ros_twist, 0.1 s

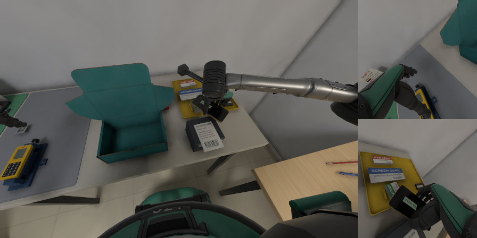R 436 -198 114, 2 0 -100, 68 -73 1, 65, tips 15 8 125, 21 88 126, 4 88 125, -12 85 122, -28 84 109. L 357 441 150, 0 0 -100, -100 0 0, 96, tips 15 12 123, 21 -106 124, 4 -106 125, -13 -107 122, -28 -104 102. Base. Head -9 47. Camera 136 -13 475, 57 -11 -81, -16 -99 2

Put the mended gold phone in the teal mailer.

right_twist: {linear: {x: -0.096, y: 0.187, z: 0.013}, angular: {x: -0.07, y: 0.00, z: 0.70}}
right_gripper: {position: 0.051}
right_thumb: {thumb_x: 0.000, thumb_y: 0.000, thumb_z: 0.000}
right_index: {index_x: 0.000, index_y: 0.000, index_z: 0.000}
right_middle: {middle_x: 0.000, middle_y: 0.000, middle_z: 0.000}
right_ring: {ring_x: 0.000, ring_y: 0.000, ring_z: 0.000}
right_little: {little_x: 0.000, little_y: 0.000, little_z: 0.000}
left_twist: {linear: {x: 0.000, y: 0.000, z: 0.000}, angular: {x: 0.00, y: 0.00, z: 0.00}}
left_gripper: {position: 0.096}
left_thumb: {thumb_x: 0.000, thumb_y: 0.000, thumb_z: 0.000}
left_index: {index_x: 0.000, index_y: 0.000, index_z: 0.000}
left_middle: {middle_x: 0.000, middle_y: 0.000, middle_z: 0.000}
left_ring: {ring_x: 0.000, ring_y: 0.000, ring_z: 0.000}
left_little: {little_x: 0.000, little_y: 0.000, little_z: 0.000}
cmd_vel: {linear: {x: 0.000, y: 0.000}, angular: {z: 0.00}}
head: {pan: 0.00, tilt: 0.00}
